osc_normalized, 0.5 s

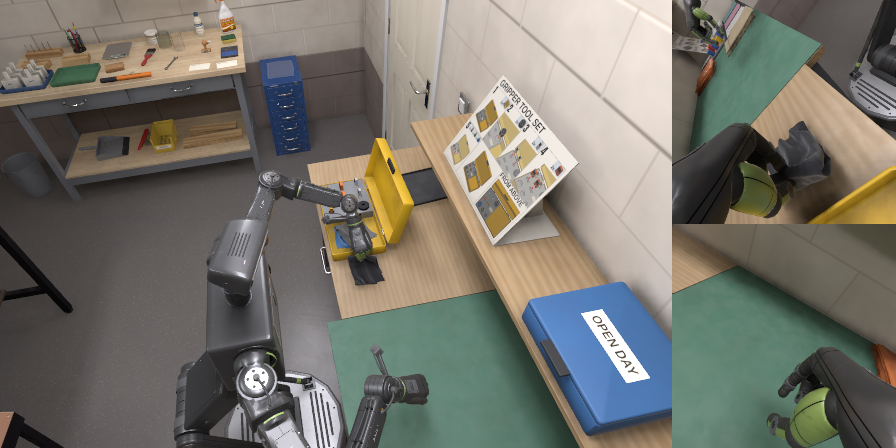R 440 -212 130, 0 21 -98, 100 1 0, 11, tips 15 28 124, 15 65 125, 6 43 74, -10 40 66, -21 39 60. L 424 351 61, 18 5 -98, 2 100 5, 0, tips 15 -41 123, 16 -56 124, 7 -45 63, -10 -43 56, -22 -42 51. Base. Camera 207 -699 1397, 8 68 -73, 98 -18 -6

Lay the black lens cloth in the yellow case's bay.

[0.000, 0.000, 0.000, 0.000, 0.000, 0.000, 0.78, 0.000, 0.000, 0.000, 0.000, 0.000, 0.000, 0.000, 0.000, 0.000, 0.000, 0.000, 0.000, 0.000, 0.000, 0.000, -0.015, 0.155, 0.124, 0.000, 0.000, 0.000, 1.00, 0.000, 0.000, 0.000, 0.000, 0.000, 0.000, 0.000, 0.000, 0.000, 0.000, 0.000, 0.000, 0.000, 0.000, 0.000, 0.000, 0.000, 0.000]
